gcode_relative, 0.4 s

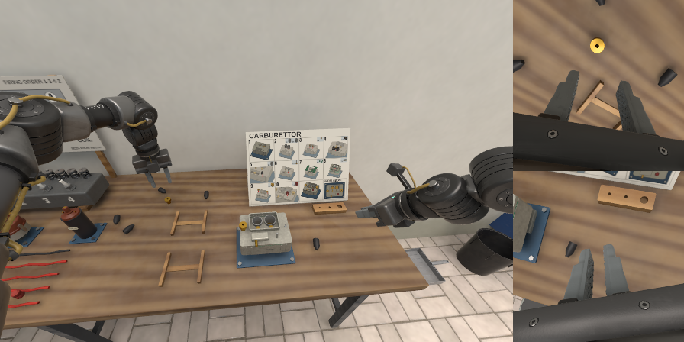R 519 -250 1036, 46 34 -82, 59 -81 0, 14. L 625 427 984, 0 0 -100, 54 -84 0, 45. Base. Camera 135 10 1475, 77 9 -63, 12 -99 0

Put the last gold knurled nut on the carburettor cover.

T2 G91 G1 X7.1 Y15.8 Z-47.1 A-0.3 B-0.1 C6.8 S44.6
